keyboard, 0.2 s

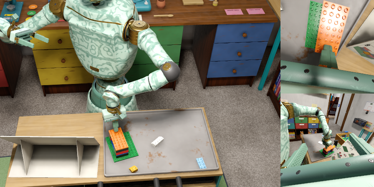R -450 1016 1326, 91 11 -40, -33 -39 -86, 110. L -93 1382 1115, 6 98 -18, -94 0 -33, 0. Base. Camera 1490, 2 71 70, 100 -2 0

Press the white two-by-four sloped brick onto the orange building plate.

L> r2
